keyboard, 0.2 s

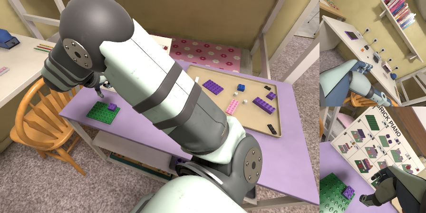R -220 455 423, 0 100 0, 38 0 93, 31, tips 12 10 105, 13 70 105, 5 37 63, -8 34 55. L -505 332 37, -16 -9 98, 94 -31 12, 81, tips 13 10 103, 18 -89 104, 3 -89 105, -11 -90 102. Base. Head -47 53. Camera 589, 0 80 60, 100 0 0

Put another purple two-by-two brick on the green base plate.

R> d20 r38 w2 e1 x5 thumb 0 2 0 index 0 -4 0
